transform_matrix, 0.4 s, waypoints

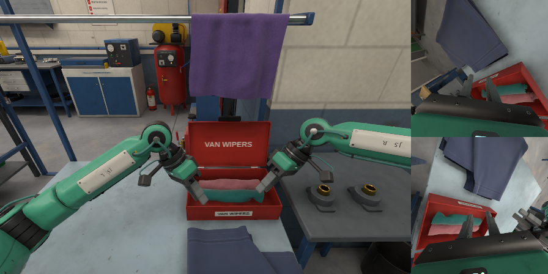R 551 -172 197, -7 52 -85, -58 67 46, 30. L 519 15 192, -17 -50 -85, 72 52 -45, 30. Base. Head 0 30. Camera 146 -1 605, 86 0 -50, 0 -100 0
right matrix: -0.813 -0.579 -0.066 0.551 -0.522 0.674 0.524 -0.172 -0.259 0.460 -0.849 0.197; gripper: 0.030
left matrix: -0.667 0.725 -0.174 0.519 0.695 0.521 -0.496 0.015 -0.269 -0.451 -0.851 0.192; gripper: 0.030
base: 0.000 0.000 0.000
head: -0.001 0.525

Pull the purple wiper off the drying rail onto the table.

right matrix: -0.973 -0.190 -0.134 0.550 -0.231 0.715 0.660 -0.171 -0.029 0.673 -0.739 0.229
left matrix: -0.878 0.389 -0.278 0.516 0.473 0.618 -0.628 0.016 -0.072 -0.683 -0.727 0.226
head: -0.001 0.527
